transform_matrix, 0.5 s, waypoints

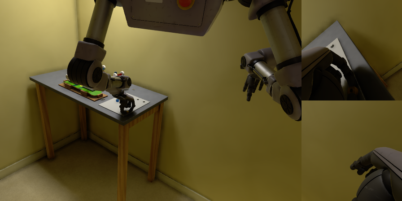R 306 -329 1006, 0 0 -100, 100 0 0, 96, tips 15 -12 123, 26 105 124, 5 106 125, -16 106 122, -40 102 103. L 244 253 785, 0 0 -100, -96 30 0, 3, tips 15 -32 108, 22 -57 110, 5 -44 67, -12 -41 59, -27 -38 54. Base. Camera -683 -166 1348, 86 27 -43, 33 -94 8
right matrix: 0.000 1.000 0.000 0.306 1.000 0.000 0.000 -0.329 0.000 0.000 -1.000 1.006; gripper: 0.096; thumb: 0.015 -0.012 0.123; index: 0.026 0.105 0.124; middle: 0.005 0.106 0.125; ring: -0.016 0.106 0.122; little: -0.040 0.102 0.103
left matrix: -0.295 -0.955 -0.001 0.244 -0.955 0.295 -0.002 0.253 0.002 0.001 -1.000 0.785; gripper: 0.003; thumb: 0.015 -0.032 0.108; index: 0.022 -0.057 0.110; middle: 0.005 -0.044 0.067; ring: -0.012 -0.041 0.059; little: -0.027 -0.038 0.054
base: 0.000 0.000 0.000

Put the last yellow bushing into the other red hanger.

left matrix: -0.122 -0.993 0.000 0.238 -0.993 0.122 0.000 0.277 0.000 0.000 -1.000 0.838; gripper: 0.000; thumb: 0.016 -0.035 0.107; index: 0.022 -0.054 0.108; middle: 0.005 -0.045 0.065; ring: -0.012 -0.043 0.058; little: -0.027 -0.039 0.052
